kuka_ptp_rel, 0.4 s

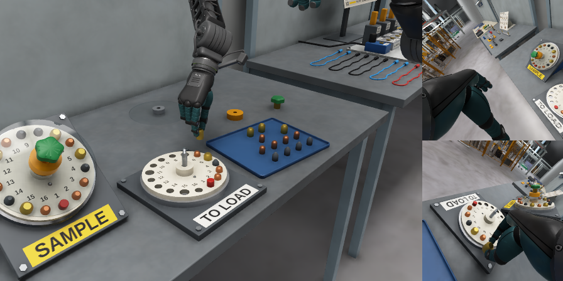R joints 18 55 -60 109 14 -44 51, 434 -214 92, 0 0 -100, 96 29 0, 6, tips 15 31 124, 16 61 126, 7 44 63, -10 42 56. L joints 27 -7 -20 122 -11 -115 15, 499 94 436, 0 0 -100, -100 0 0, 96, tips 15 12 123, 21 -106 124, 4 -106 125, -13 -107 122. Torso joints 562. Base. Camera 1038 378 507, -65 -60 -47, -68 73 1

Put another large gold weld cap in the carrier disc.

R: PTP_REL {A1 2.92, A2 -5.90, A3 0.63, A4 -9.04, A5 1.21, A6 0.57, A7 -1.16}
R: GRIP(0.0)
R: SET_middle({middle_x 0.1, middle_y 1.0, middle_z -0.6})
R: SET_ring({ring_x 0.0, ring_y 1.2, ring_z -1.1})
L: PTP_REL {A1 -0.05, A2 -0.02, A3 -0.05, A4 0.03, A5 -0.03, A6 0.00, A7 0.04}
